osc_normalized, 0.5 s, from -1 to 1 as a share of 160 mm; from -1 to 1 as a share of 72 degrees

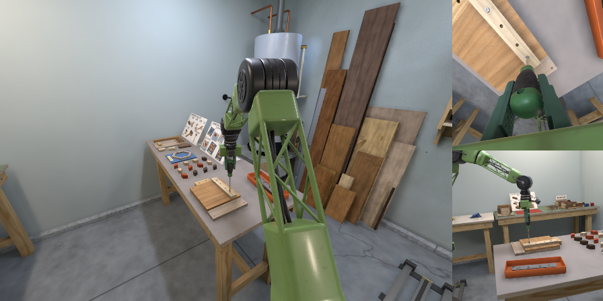R 884 -6 200, 0 0 -100, -5 -100 0, 32. Base. Camera 31 178 670, 91 -17 -38, -19 -98 0

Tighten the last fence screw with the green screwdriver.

[0.000, 0.000, 0.000, 0.000, -0.001, -0.621, 0.56, 0.000, 0.000, 0.000]
